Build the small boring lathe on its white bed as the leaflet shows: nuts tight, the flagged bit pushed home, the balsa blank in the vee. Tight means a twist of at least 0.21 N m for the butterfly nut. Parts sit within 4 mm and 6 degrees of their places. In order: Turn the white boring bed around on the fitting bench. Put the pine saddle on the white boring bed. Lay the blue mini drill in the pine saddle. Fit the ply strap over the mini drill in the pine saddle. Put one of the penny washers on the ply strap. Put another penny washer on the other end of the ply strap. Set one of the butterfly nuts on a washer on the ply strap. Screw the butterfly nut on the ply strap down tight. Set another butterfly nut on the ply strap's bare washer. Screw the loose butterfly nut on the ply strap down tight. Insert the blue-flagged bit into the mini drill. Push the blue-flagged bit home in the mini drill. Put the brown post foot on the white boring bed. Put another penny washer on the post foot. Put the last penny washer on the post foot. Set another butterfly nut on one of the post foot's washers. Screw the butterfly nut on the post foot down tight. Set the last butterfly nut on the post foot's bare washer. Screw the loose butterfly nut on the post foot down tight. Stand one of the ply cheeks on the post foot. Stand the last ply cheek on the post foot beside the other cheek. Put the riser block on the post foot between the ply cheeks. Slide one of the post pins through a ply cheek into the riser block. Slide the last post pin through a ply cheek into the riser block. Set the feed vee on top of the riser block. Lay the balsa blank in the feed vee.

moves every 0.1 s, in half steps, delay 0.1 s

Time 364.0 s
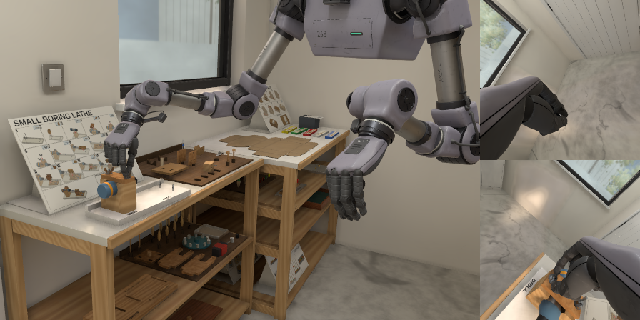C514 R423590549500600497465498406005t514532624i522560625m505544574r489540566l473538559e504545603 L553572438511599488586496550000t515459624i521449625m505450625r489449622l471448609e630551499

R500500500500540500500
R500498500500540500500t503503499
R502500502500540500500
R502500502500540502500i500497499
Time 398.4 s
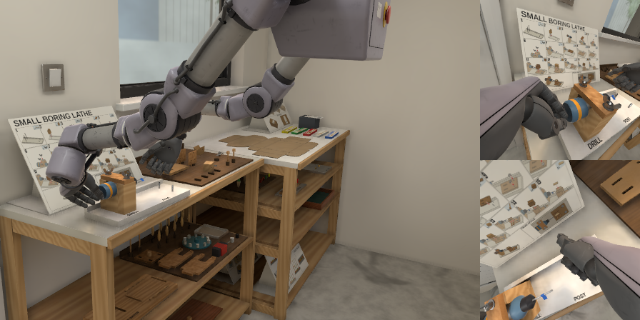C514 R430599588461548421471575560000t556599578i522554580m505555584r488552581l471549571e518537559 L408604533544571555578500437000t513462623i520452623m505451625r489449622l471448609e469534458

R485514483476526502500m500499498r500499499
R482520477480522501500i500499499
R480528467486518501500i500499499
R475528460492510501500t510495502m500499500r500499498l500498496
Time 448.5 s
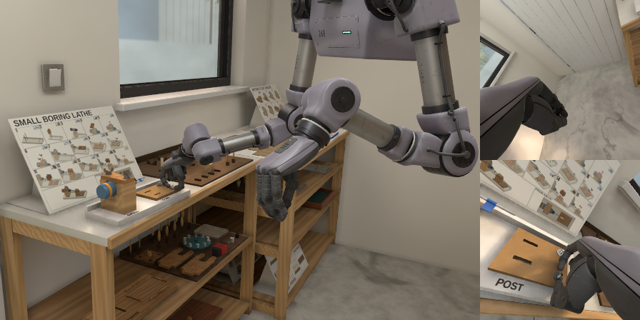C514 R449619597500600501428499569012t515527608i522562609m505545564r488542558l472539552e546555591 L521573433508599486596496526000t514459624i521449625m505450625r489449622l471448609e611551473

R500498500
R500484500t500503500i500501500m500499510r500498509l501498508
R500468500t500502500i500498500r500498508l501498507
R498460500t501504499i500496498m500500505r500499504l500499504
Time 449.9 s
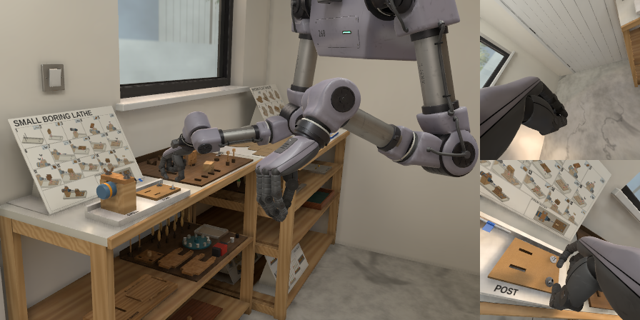C514 R449610597500600501428499569024t515521617i523576621m505543575r489540566l473537560e548555592 L521573433508599486596496526000t514459624i521449625m505450625r489449622l471448609e611551473

Rt501475503i502522500
Rt500484499i501510498
hold
hold
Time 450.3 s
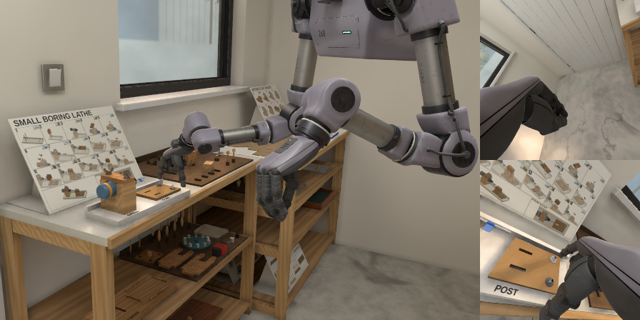C514 R449610597500600501428499569069t515490624i526604625m505543575r489540566l473537560e548555592 L521573433508599486596496526000t514459624i521449625m505450625r489449622l471448609e611551473

Rt500498499
hold
R503498508500500498500t500506501i499494501
R510496525502500496500t500510501i499490501
R517492547504502494500t500512501i499488500
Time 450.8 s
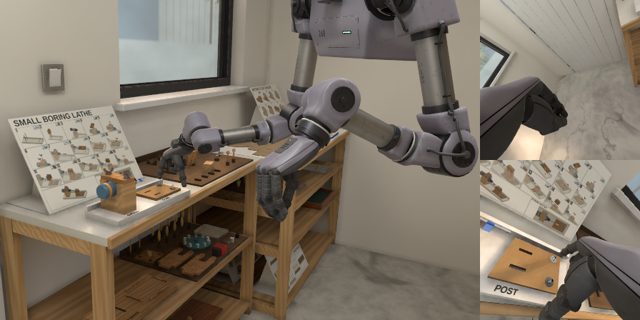C514 R449610598500600501428500569069t515489623i526603625m505543575r489540566l473537560e548555593 L521572433508599486596496526000t514459624i521449625m505450625r489449622l471448609e611551473

R526488568505504492500t500511500i499490500
R531486582507506490500t500511500i499490500
R536484590507506488500t500511500i499490500
R536484590507506488500t500511500i499489500
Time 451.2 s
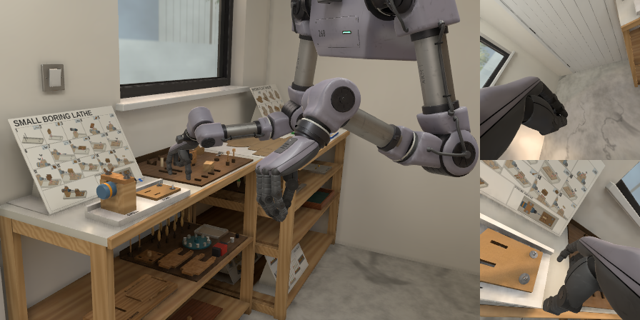C514 R454608611506600504430501571047t515504624i524588626m505543575r489540566l473537560e550553604 L521573433508599486597496526000t514459624i521449625m505450625r489449622l471448609e611551473

R536484594507506488500t500511500i499489500
R536486594507506488500t500510500i499489500
R534484592509506487500t500508500i499489500
R534486590509506487500t500507500i499489500
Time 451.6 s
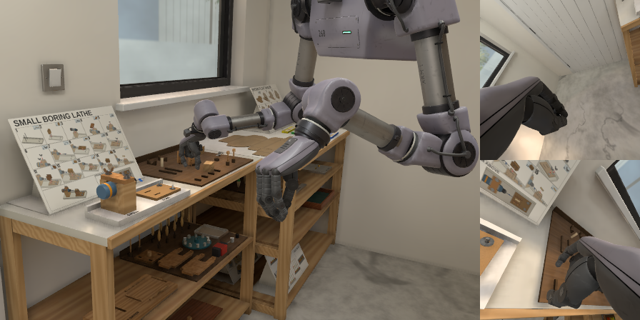C514 R462605631515598509433504574027t515517624i523574626m505543575r489540566l473537560e552547622 L521573433508599486597496526000t514459624i521449625m505450625r489449622l471448609e611551473

R534486586507506490500t500508500i499489500
R529486576505506490500t500509500i500495500
R524488563505504492500i500497500
R517492543506502494500t500503499i499494498m500500499r500500499l500500499
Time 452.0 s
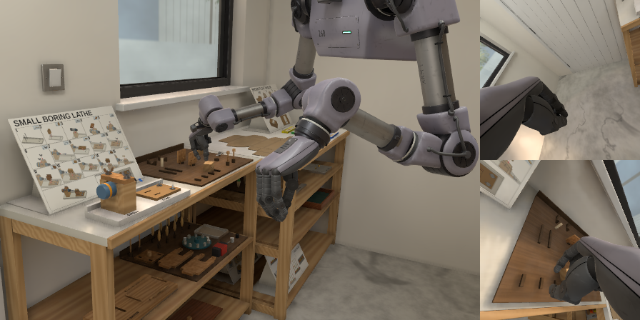C514 R470602649523596513437505577011t515527624i522562626m505543575r489540566l473537560e554537639 L521573433508599486597496526000t514459624i521449625m505450625r489449622l471448609e611551473

R509498521t500499500i500499500m500500499r500499500l500501500
Rt500501500i500499500m500500499l500501500
Rt500503501m500500501l500500501
Rt500500501m500500501
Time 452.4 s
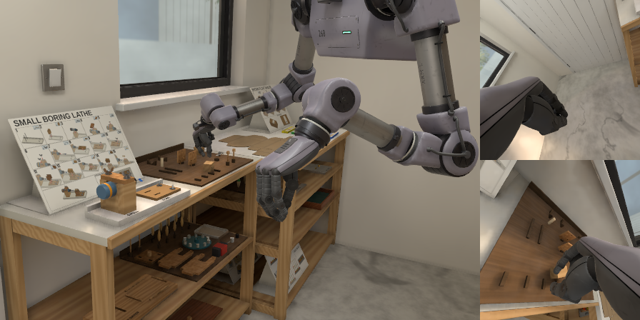C514 R472601655526595515438505578007t515529624i522560625m505544574r489540566l473538559e554533644 L521573433508599486597496526000t514459624i521449625m505450625r489449622l471448609e611551473

Rt499500500 B500497500
Rt500502499 B502487502
R500498502 B504471505
Rt500502500 B507457507
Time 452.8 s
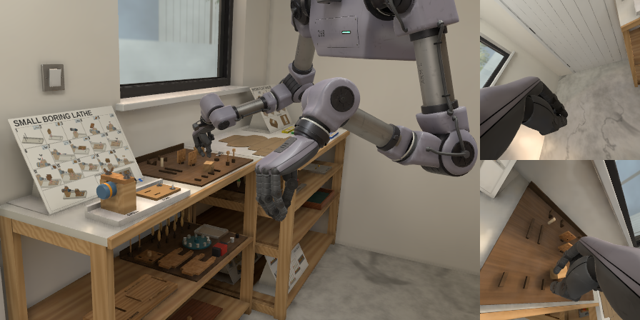C514 R472601655526595515438505578006t515531625i522559625m505544575r489540566l473538560e553533645 L521572434508599485596496526000t514459624i521449625m505450625r489449622l471448609e610551474

B508450507
B507454507
B505464506
B503481503
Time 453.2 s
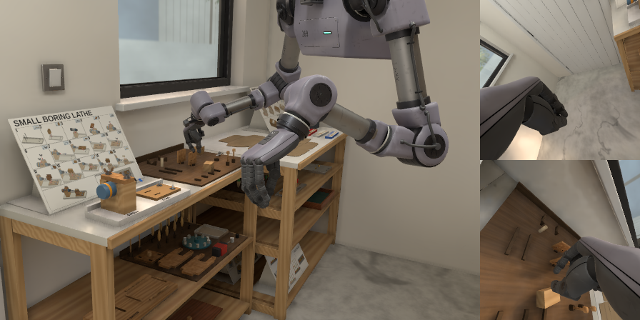C514 R460601671526595516436505577004t515533624i522559625m505544575r489540566l473538560e542533662 L513573451508599486596496528000t514459624i521449625m505450625r489449622l471448609e603551492

hold
hold
hold
hold
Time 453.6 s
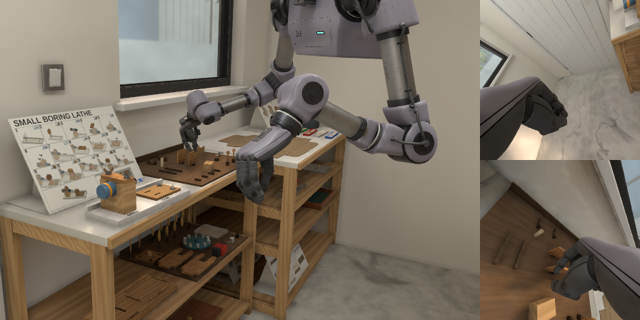C514 R457601674526595516436505576004t515533624i522559625m505544575r489540566l473538560e539533666 L512572455508599486596496529000t514459624i521449625m505450625r489449622l471448609e601551497

hold
R507496522502502498500
R517494545506504498500
R527494572508508495500
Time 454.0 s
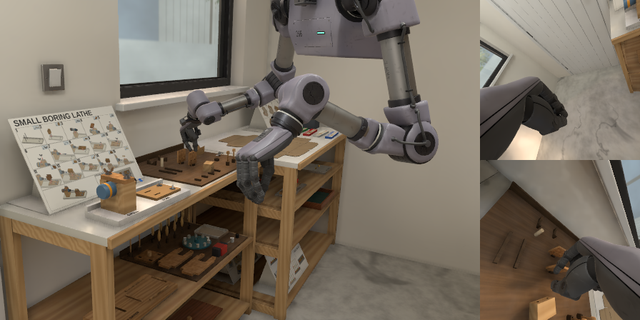C514 R458601676526595516436505577004t515533624i522559625m505544575r489540566l473538560e539532667 L512572454508599486596496529000t514459624i521449625m505450625r489449622l471448609e601551496

R534498586510510493500
R536500598510510493500
R536506600510510493500
R536514600512510493500
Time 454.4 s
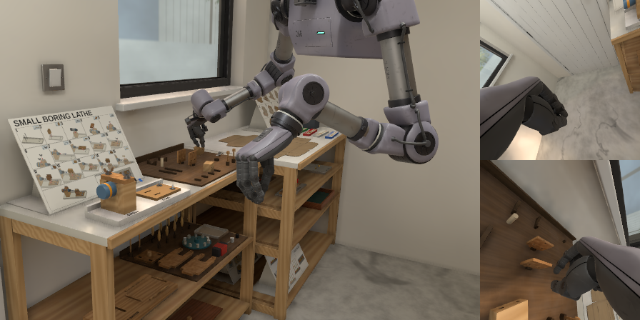C514 R464600693531593520441502581004t515533624i522559625m505544575r489540566l473538560e539521677 L512573455508599486596496529000t514459624i521449625m505450625r489449622l471448609e601551496

R536520600512510495500
R536526596512510495500
R536528594512510493500
R531532580510508493500
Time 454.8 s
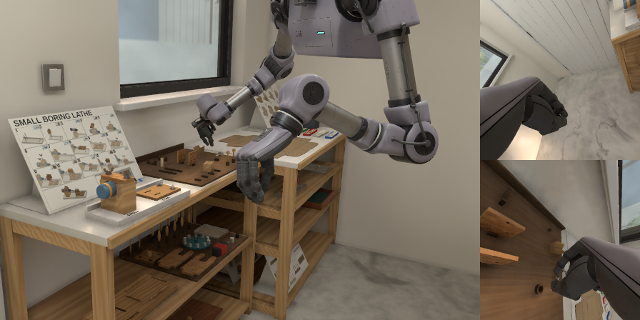C514 R472604715537590525447498585004t515533624i522559625m505544575r489540566l473538560e538517680 L512573455508599486596496529000t514459624i521449625m505450625r489449622l471448609e601551496

R527530570510508495500
R522528555508506497500
R514520537506504498500
R507512518
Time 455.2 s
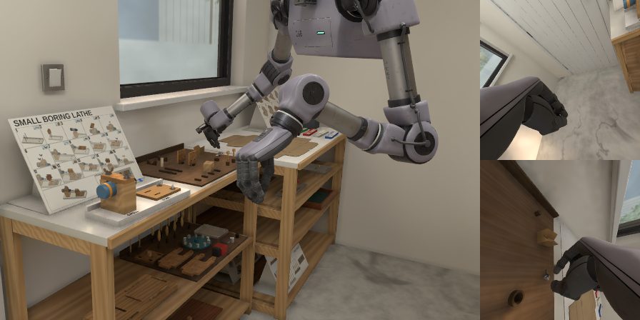C514 R478610730542586528452495588004t515533624i522559625m505544575r489540566l473538560e536523676 L512572455508599486596496529000t514459624i521449625m505450625r489449622l471448609e601551497

hold
hold
hold
R500520502500498500500
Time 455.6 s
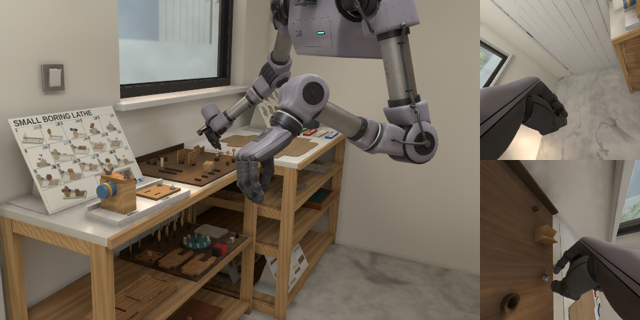C514 R479611732543586528453494588004t515533624i522559625m505544575r489540566l473538560e535524674 L512573455508599486596496529000t514459624i521449625m505450625r489449622l471448609e601551497

R500540504
R504544502500498500500
R506534504500498500500
R506518506
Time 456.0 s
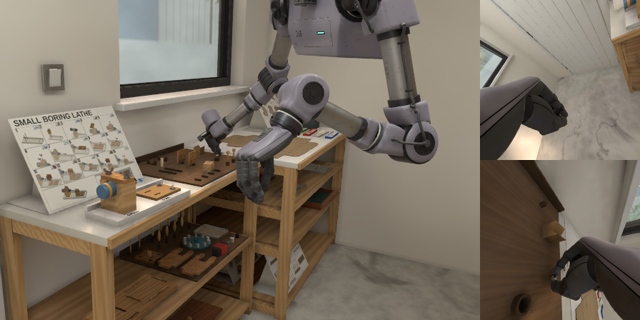C514 R480618733543586529452495587004t515533624i522559625m505544575r489540566l473538560e532530669 L512572455508599486596496529000t514459624i521449625m505450625r489449622l471448609e601551497

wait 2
Rt500501500i500500501
Rt500505500i500497500
Ri500496500
Rt500505500i499495500
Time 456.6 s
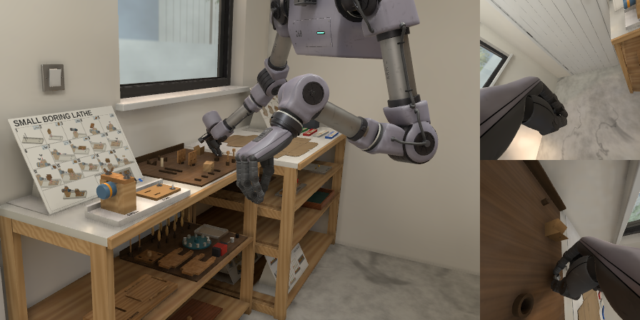C514 R480619734542586529452494587002t515534624i521558626m505544575r489540566l473538560e531531667 L512573455508599486596496529000t514459624i521449625m505450625r489449622l471448609e601551497

Rt500505500i499495500
R502504498t501503499i500497499l500500499
Rt501509497i499492496m500500498r500501498l500500498
Rt502514494i499487493m500500497r500500497l500500497
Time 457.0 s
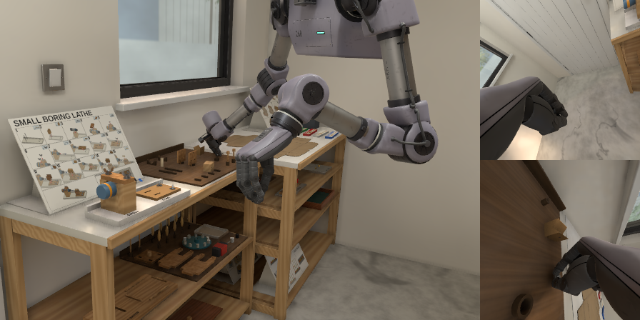C514 R480619734542586529452494587000t514538625i521555626m505544575r489540566l473538560e531531667 L512573455508599486596496529000t514459624i521449625m505450625r489449622l471448609e601551497

Rt502515494i499485493m500500497r500500497
Ri499485494m500500497r500500497l500500498
Rt504514495m500500497r500500497l500500498
Rm500500497r500500497l500500498
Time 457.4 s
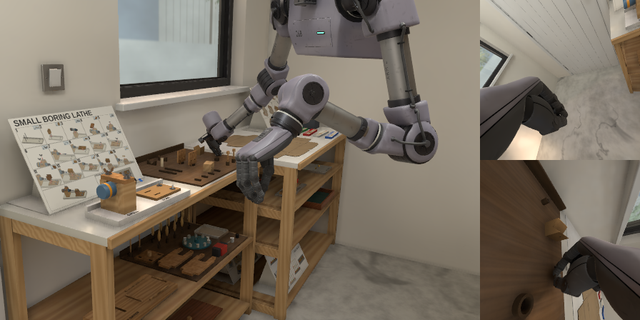C514 R480619734542586529452494587000t513540623i521555625m505544572r489540563l473538557e531531667 L512573455508599486596496529000t514459624i521449625m505450625r489449622l471448609e601551497

Rt505513495m500500497r500500497l500500498
R502502498
R502498498m500500497r500501497l500501498
R500492498
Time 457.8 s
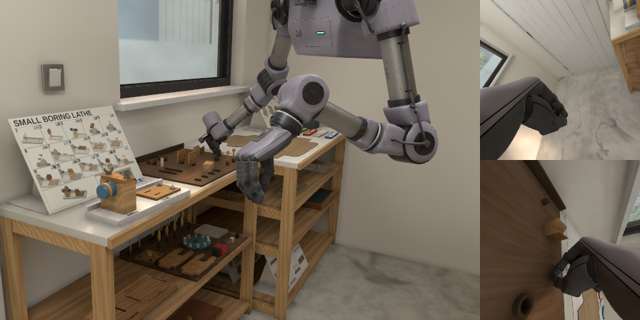C514 R480619734542586529452494587000t513540623i521554625m505544567r489540559l473538554e532531667 L512573455508599486596496529000t514459624i521449625m505450625r489449622l471448609e601551497

R500482502t505512496i499488494m500500497l500501498
R500474502t505507498i500492497m500500497r500501499l500501498
R500464502t505505499i500494498m500501498r500502499
R500460500m500501500r500502500
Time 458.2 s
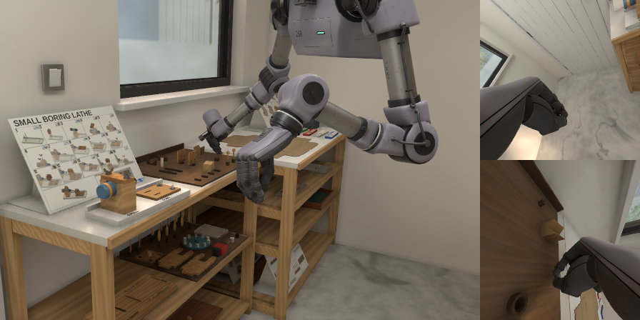C514 R480616734542586529452494587000t514539624i521554625m505544564r488541557l473539552e534528670 L512573455508599486596496529000t514459624i521449625m505450625r489449622l471448609e601551496

R498472500t502507498i499492497
R500490498t501510497i499491496l500501500
Rt501507498i500493498
hold
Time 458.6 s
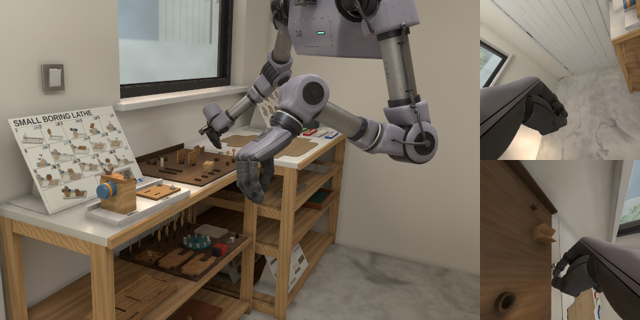C514 R480611733542586529452494587000t515538624i521554625m505545564r488543557l472540551e536523675 L512572455508599486596496529000t514459624i521449625m505450625r489449622l471448609e601551497

B500501499
Rr500499500 B501509490
B504524473
B507539455
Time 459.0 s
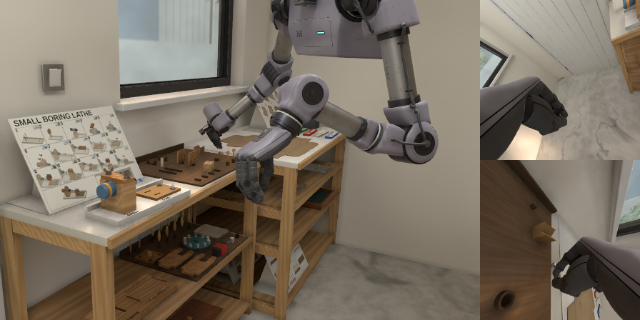C514 R482610734543586529452494588000t515538624i521555626m505545564r488543557l472540551e537523675 L511573455508599486596496528000t514459624i521449625m505450625r489449622l471448609e601551495

B509550443
B509554438
B509552441
B508545449
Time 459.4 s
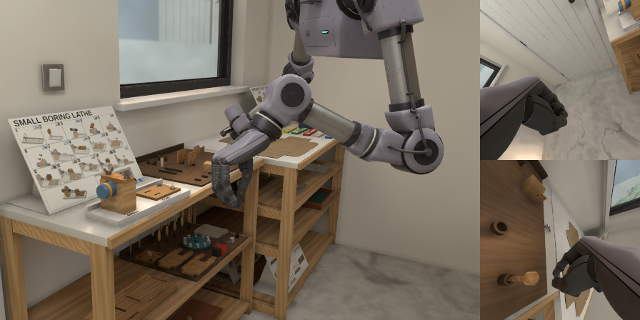C514 R512611725546586521466495594000t515538624i521555626m505545564r488542557l472540551e558523659 L499573444506599484599496513000t514459624i521449625m505450625r489449622l471448609e593551472

B505531465
B502514484
hold
hold
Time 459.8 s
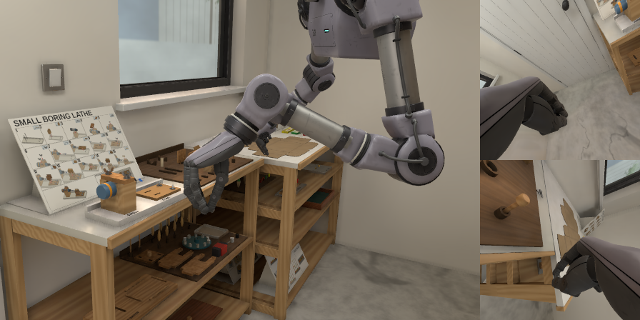C514 R533611715548586516477495597000t515538624i521555626m505545564r488542557l472540551e571523645 L489572438504599484600496502000t514459624i521449625m505450625r489449622l471448609e586551455

hold
hold
hold
R489498481496496506500
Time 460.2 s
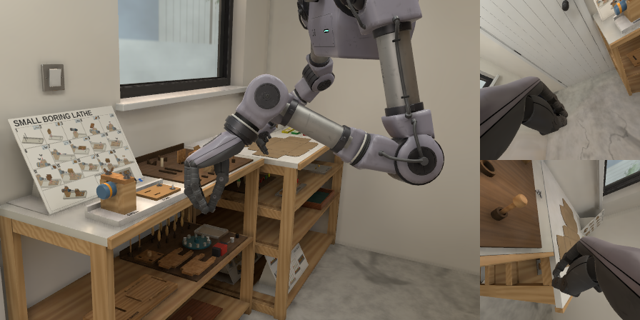C514 R532611716549586516477495597000t515538624i521555626m505545564r488542557l472540551e571523645 L489573439504599484600496502000t514459624i521449625m505450625r489449622l471448609e586551456

R477498459491492513500
R466496438485488517500
R457496421479484521500t502508497i499492496
R452496413478482525500t502510497i499490496r500501500
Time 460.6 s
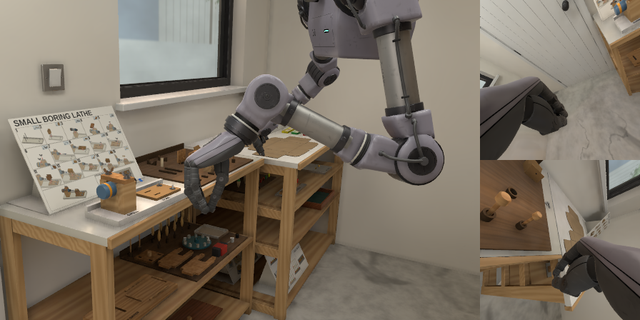C514 R528610708541590514472498596000t515538624i521555626m505545564r488542557l472540551e575519647 L489573439504599484600496502000t514459624i521449625m505450625r489449622l471448609e586551455

R452496409478482527500t502512496i499489495m500500499
R450496409478482527500t503513496i499488495r500501499
R450496409478482525500t503514495i499486494
R450496409476482526500t504515495
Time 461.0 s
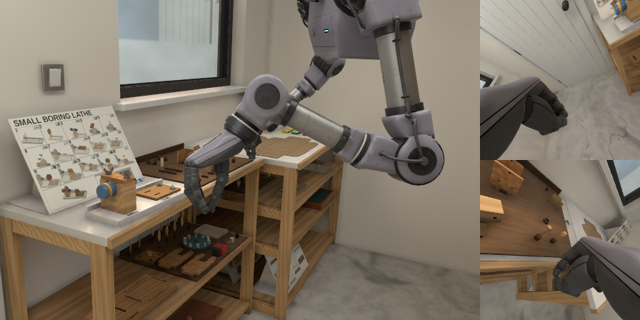C514 R516610687520598503457506590000t514539624i521554625m505545563r488543556l472540551e580510651 L489573439504599484600496502000t514459624i521449625m505450625r489449622l471448609e586551455

R448498409476480528500
R448498411476480528500i499486494l500500499
R450498411478482527500
R448498409478482527500
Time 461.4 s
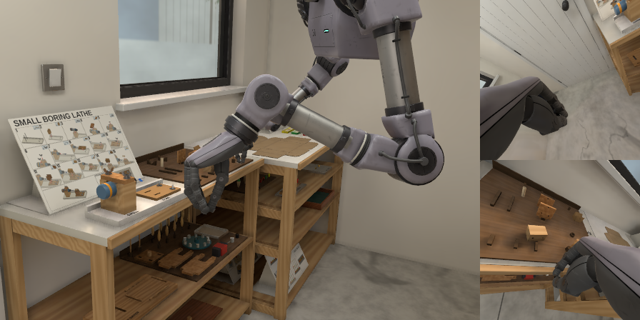C514 R504609668502599488444511582000t514539624i521554625m505545563r488543556l472540551e583509650 L489573439504599484600496502000t514459624i521449625m505450625r489449622l471448609e586551455

R448498409478482527500
R448498409476482528500
R448498409476480528500
R448500411478480527500
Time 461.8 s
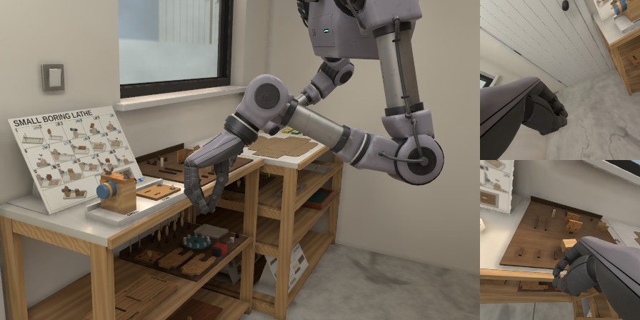C514 R493608648486595472431511572000t514539624i521554625m505545563r488543556l472540550e587517644 L489573439504599484600496502000t514459624i521449625m505450625r489449622l471448609e586551455

R448500413478482527500
R448500411478482525500
R450498411478482525500
R448498411478482527500
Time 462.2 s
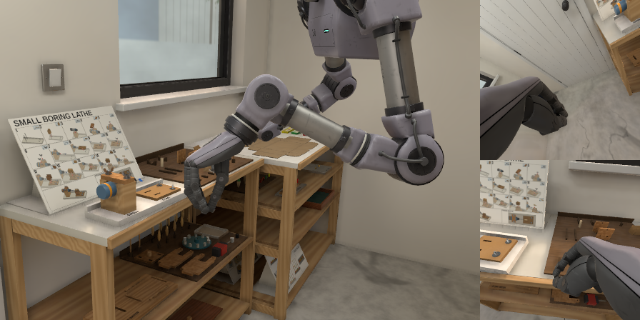C514 R482608629474585455421507560000t514539624i521554625m505545563r488543556l472540550e588528633 L489572439504599484600496502000t514459624i521449625m505450625r489449622l471448609e586551456

R448500411478482527500
R448502413480480525500
R448500415480480525500
R451500419479482523500
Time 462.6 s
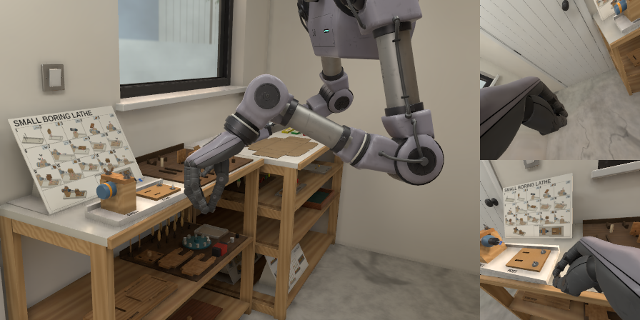C514 R470608609466571439412499548000t514539624i521554625m505545563r488543556l472540550e583538622 L489573439504599484600496502000t514459624i521449625m505450625r489449622l471448609e586551456

R453500427479484521500
R453502451483484519500
R453502483485486517500
R452500509487488515500
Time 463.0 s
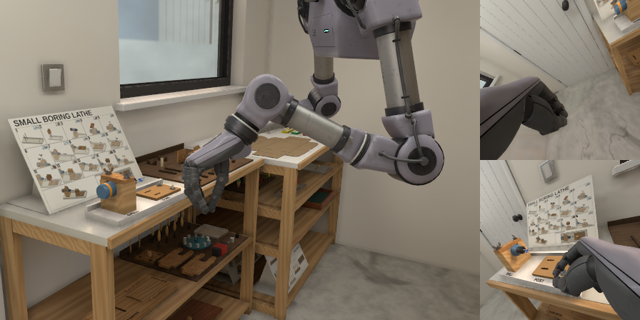C514 R460608596463557426409491539000t514539624i521554625m505545563r488543556l472540550e573543620 L489572439504599484600496502000t514459624i521449625m505450625r489449622l471448609e586551456

R459506517491490513500
R471516514495492508500
R485520511t504510497i499490496
R494512506498498500500t504506498i499494497
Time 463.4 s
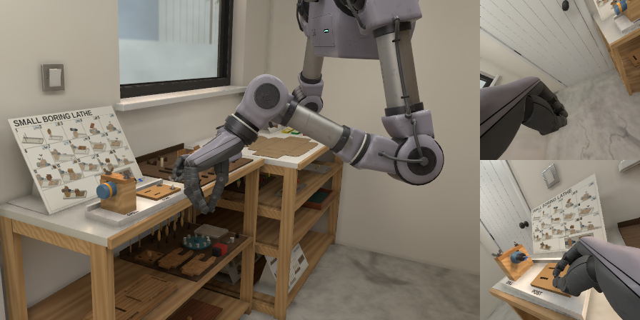C514 R452610598463549421407486535000t514539624i521554625m505545563r488543556l472540550e559543623 L489572439504599484600496502000t514459624i521449625m505450625r489449622l471448609e586551455

Rr500500501l500500501
Rm500500501r500499501
hold
R502500498508500499500
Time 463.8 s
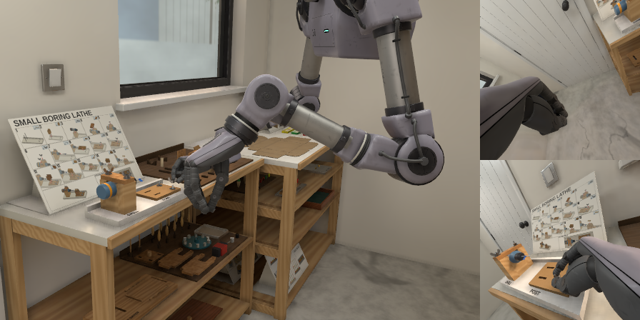C514 R452610598463548421407486534000t516538624i521555625m505545563r488543557l472540551e557544623 L489573439504599484600496502000t514459624i521449625m505450625r489449622l471448609e586551455

R502502496520500501500
R502504496522500501500
R500506498512500501500
R500508500
